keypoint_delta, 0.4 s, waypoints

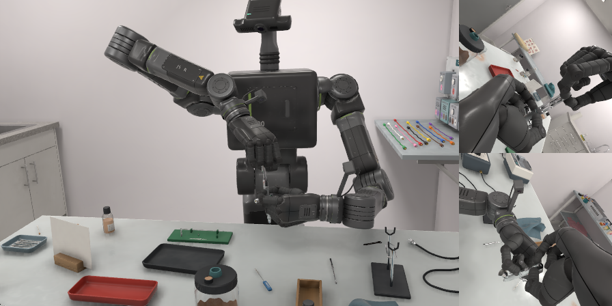R 71 283 932, 9 100 -5, 59 -9 -80, 1, tips 18 34 106, 20 56 108, 6 44 67, -10 40 59, -21 40 54. L 64 330 940, -71 -11 70, 71 -2 71, 0, tips 19 -35 106, 19 -55 108, 7 -45 63, -10 -43 56, -22 -42 51. Base. Camera 502, -1 24 97, 100 4 0

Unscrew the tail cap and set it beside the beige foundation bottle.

R499500496503501496507501516t500510495i501492495m500500497r500501497l500501498 L500500500500499500500499500t502480489i505521482m500500500r500501501l501500500
